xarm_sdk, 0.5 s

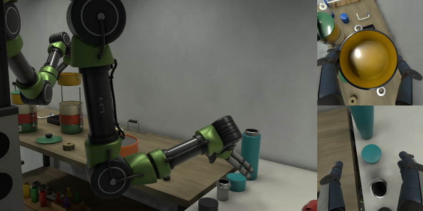R 542 -368 893, 66 -9 -74, -14 -99 0, 126, tips 0 -75 146, 12 74 147, -12 74 147. L 665 601 1106, 25 52 -82, 90 -43 0, 122, tips 0 68 146, 12 -71 147, -12 -71 147. Base. Camera -449 -790 1322, 79 58 -21, 59 -81 2
right.set_servo_cartesian([541.8, -368.2, 893.0, 180.0, -42.1, -7.8])
right.set_gripper_position(850)
right.move_thumb(0.0, -74.9, 145.6)
right.move_index(11.5, 73.6, 146.7)
right.move_middle(-11.5, 73.6, 146.7)
left.set_servo_cartesian([664.5, 601.2, 1106.3, -179.8, -35.3, 64.1])
left.set_gripper_position(822)
left.move_thumb(0.0, 68.4, 146.3)
left.move_index(11.5, -70.5, 147.3)
left.move_middle(-11.5, -70.8, 147.1)
base.move(0.0, 0.0, 0.0)

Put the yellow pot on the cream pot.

right.set_servo_cartesian([541.7, -368.2, 893.0, 180.1, -42.1, -7.9])
left.set_servo_cartesian([666.7, 599.6, 1070.1, -179.8, -35.3, 64.6])
left.set_gripper_position(724)
left.move_thumb(0.0, 55.5, 149.4)
left.move_index(11.5, -58.3, 150.9)
left.move_middle(-11.5, -58.4, 150.7)
